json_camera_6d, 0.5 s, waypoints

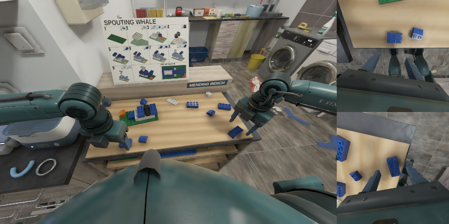R 310 60 484, 0 66 75, 53 64 -56, 70. L -180 116 392, 0 67 75, 99 8 -7, 70. Base. Head -7 48. Camera 464, 0 -67 -74
{"right": {"position": [0.310, 0.060, 0.484], "rotation": [0.848, -0.395, 0.353, 0.530, 0.637, -0.561], "gripper": 0.070}, "left": {"position": [-0.180, 0.116, 0.392], "rotation": [0.105, -0.742, 0.662, 0.995, 0.080, -0.068], "gripper": 0.070}, "base": [0.000, 0.000, 0.000], "head": [-0.131, 0.839]}

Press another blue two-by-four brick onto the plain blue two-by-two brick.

{"right": {"position": [0.313, 0.065, 0.489], "rotation": [0.849, -0.395, 0.351, 0.528, 0.636, -0.563], "gripper": 0.070}, "left": {"position": [-0.180, 0.116, 0.392], "rotation": [0.114, -0.740, 0.663, 0.993, 0.089, -0.072], "gripper": 0.070}, "base": [0.000, 0.000, 0.000], "head": [-0.130, 0.838]}
